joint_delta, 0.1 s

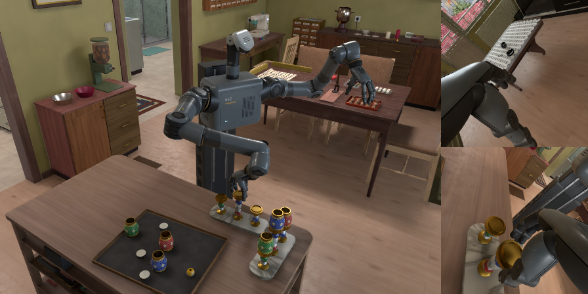R joints 76 62 -79 101 120 -100 -126, 465 -205 147, 0 1 -100, -100 0 0, 59, tips 16 8 123, 27 84 125, 6 84 124, -13 40 66. L joints 0 76 47 120 85 -104 20, 422 462 449, 0 0 -100, -100 0 0, 96, tips 17 13 122, 29 -106 123, 6 -107 125, -18 -107 121. Torso joints 677. Camera 1442 -857 1020, -76 43 -49, 49 87 2

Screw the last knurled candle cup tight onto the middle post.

R510474488526435446387500t500501500i500500500m500500500r500500500
